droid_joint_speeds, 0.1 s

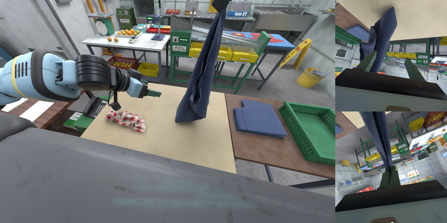R joints 126 18 -82 88 -116 86 -103, 559 -42 598, 83 4 -56, 5 99 15, 4. L joints 95 65 -81 137 59 -55 46, 430 163 349, 63 -46 -63, 58 81 0, 80. Torso joints 515. Base. Camera 90 17 636, 63 14 -77, 22 -98 0

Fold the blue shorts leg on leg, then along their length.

[0.08, -0.01, -0.11, 0.04, -0.13, -0.06, -0.35, 0.95, -0.44, -0.14, -0.10, 0.07, -0.80, 0.28, 0.21, 0.28, 0.000, 0.000, 0.000, 0.00]
